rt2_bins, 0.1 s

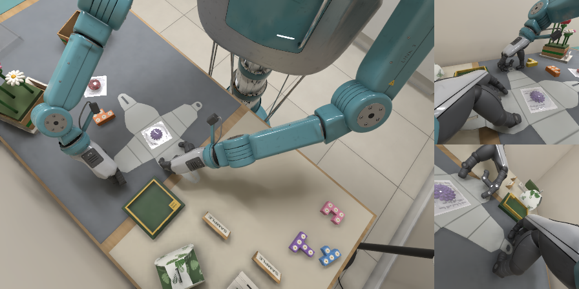R 538 -238 -5, 1 1 -100, 42 91 1, 23, tips 17 20 106, 17 72 107, 6 44 74. L 427 -111 16, -27 -59 -76, -91 41 0, 35, tips 15 -12 125, 15 -82 125, 6 -44 74. Base. Camera 586 34 705, -32 -5 -94, -39 92 9

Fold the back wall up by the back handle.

0 128 128 129 128 128 128 203 128 131 128 128 125 128 128 128 128 128 128 128 128 128 128 167 128 128 128 128 128 128 128 128 128 128 128 128
